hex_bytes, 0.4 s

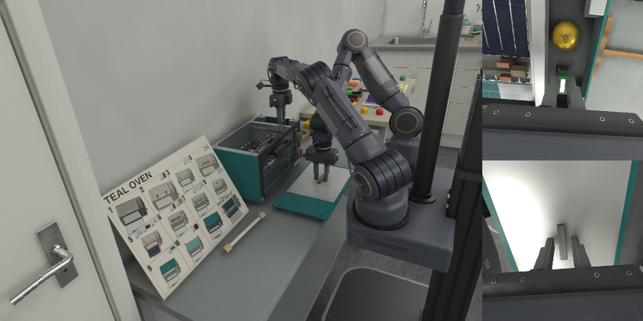R 251 663 1123, 0 100 -1, -85 0 52, 26. L 124 493 1315, 0 100 -1, 52 1 85, 14. Base. Camera 667, -4 45 89, 100 9 0

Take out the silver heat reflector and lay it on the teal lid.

81380B806800800800C307F87EF800800800800FFA800800800
